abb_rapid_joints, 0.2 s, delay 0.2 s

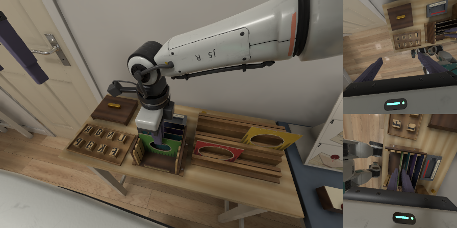R joints 115 -14 -114 83 -60 66 -8, 362 129 124, 0 0 -100, 100 7 0, 14. L joints 11 110 15 107 -62 109 -158, 315 442 336, 0 0 -100, 0 -100 0, 128. Torso joints 355. Base. Camera 145 22 520, 62 19 -76, 29 -96 0
T_ROB_R: MoveAbsJ [115.1,-14.4,-114.1,83.0,-59.6,65.7,-8.4], vmax, fine, tool0;
T_ROB_R: g_MoveTo 13.8;
T_ROB_L: MoveAbsJ [11.2,109.8,15.2,106.6,-62.3,108.5,-158.1], vmax, fine, tool0;
T_ROB_L: g_MoveTo 128.0;
Set_torso [354.9];
Set_base [0.0,0.0,0.0];

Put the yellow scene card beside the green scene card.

T_ROB_R: MoveAbsJ [120.0,-6.3,-110.5,87.8,-57.5,70.5,-11.0], vmax, fine, tool0;
T_ROB_L: MoveAbsJ [11.1,109.9,15.3,106.6,-62.2,108.4,-158.1], vmax, fine, tool0;
Set_base [-0.1,-0.1,0.0];
